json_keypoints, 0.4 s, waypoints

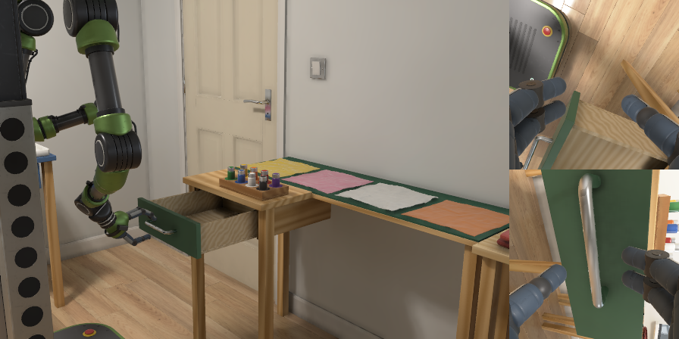R 289 -99 705, 96 -1 -29, 29 -1 96, 49, tips 0 -33 145, 12 32 147, -12 32 146. L 362 200 853, 0 0 -100, 94 34 0, 49, tips 0 33 146, 12 -33 147, -12 -33 147. Base. Camera -573 -1664 1337, 63 74 -24, 76 -65 0
{"right": {"points": [174.6, -97.2, 740.2, 279.5, -98.3, 672.6, 299.3, -98.7, 738.2], "thumb": [0.0, -33.4, 145.1], "index": [11.5, 32.3, 146.6], "middle": [-11.5, 32.1, 146.3]}, "left": {"points": [361.9, 199.7, 973.4, 394.0, 211.4, 853.3, 329.3, 188.0, 853.4], "thumb": [0.0, 33.4, 145.6], "index": [11.5, -32.6, 146.7], "middle": [-11.5, -32.6, 146.7]}, "base": [0.0, 0.0, 0.000]}

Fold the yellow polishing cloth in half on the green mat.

{"right": {"points": [176.0, -97.6, 844.8, 281.2, -114.0, 779.3, 300.1, -83.5, 839.5], "thumb": [0.0, -34.3, 145.1], "index": [11.5, 33.4, 146.6], "middle": [-11.5, 33.1, 146.3]}, "left": {"points": [421.1, 178.2, 1000.1, 454.2, 188.3, 880.0, 387.1, 168.7, 880.2], "thumb": [0.0, 33.8, 145.6], "index": [11.5, -33.3, 146.8], "middle": [-11.5, -33.3, 146.8]}}
